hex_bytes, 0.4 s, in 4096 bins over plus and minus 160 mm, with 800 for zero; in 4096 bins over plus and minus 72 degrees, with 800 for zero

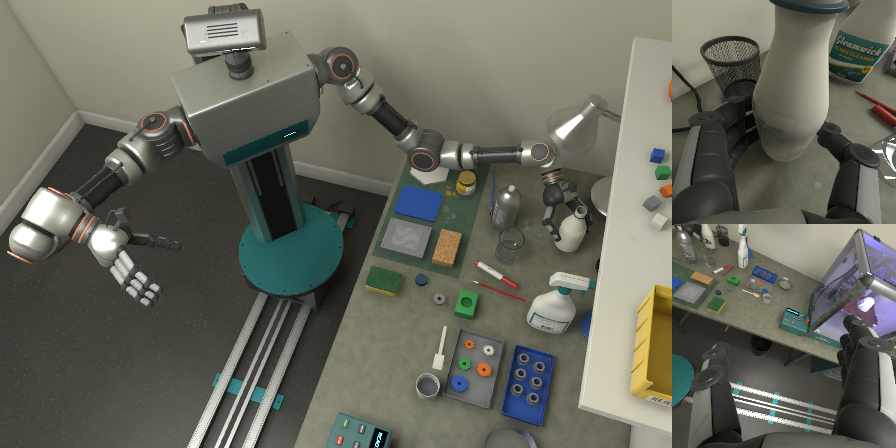R -434 1007 557, 78 57 -26, -5 -36 -93, 126, tips 0 -75 145, 23 74 147, 0 74 147, -23 74 147. L 543 1479 883, 23 43 -87, -97 0 -26, 59, tips 0 42 145, 23 -32 147, 0 -35 146, -23 -34 147. Base. Camera 1551, -7 84 54, 100 9 0

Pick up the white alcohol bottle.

8008008008008008000008008008008008008008008008008008008006CE8D83F7796803832A70800800800800800800800800800800800800800800800
